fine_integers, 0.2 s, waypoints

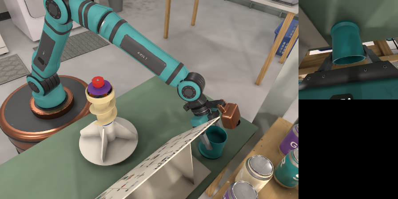R 1048 59 72, 60 -7 -80, 12 99 0, 83. Base. Camera 1092 -475 724, -39 61 -69, 84 55 2
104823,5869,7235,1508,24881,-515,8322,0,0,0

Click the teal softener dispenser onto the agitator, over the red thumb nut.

104796,5882,7676,1506,24879,-511,7325,-2,5,0
